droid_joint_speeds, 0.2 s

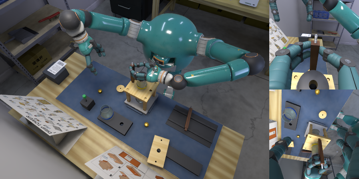R joints 147 77 -79 75 127 -114 -149, 490 -247 342, -6 25 -97, -97 -23 0, 100, tips 0 -59 145, 12 58 147, -12 58 147. L joints 149 67 -108 112 32 33 168, 432 -88 304, -14 -98 -17, -99 14 1, 12, tips 0 16 145, 12 -12 146, -12 -13 146. Torso joints 358. Base. Camera 913 129 943, -48 -22 -85, -37 93 -3

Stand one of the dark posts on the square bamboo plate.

[0.00, 0.00, 0.00, 0.00, 0.00, 0.00, 0.00, 0.21, 0.000, 0.000, 0.000, 0.000, 0.000, 0.000, 0.000, 0.000, 0.000, -0.06, -0.01, 0.01, 0.02, 0.01, -0.02, -0.06, 1.00, 0.000, 0.000, 0.000, 0.000, 0.000, 0.000, 0.000, 0.000, 0.000, 0.000, 0.000, 0.000, 0.00]
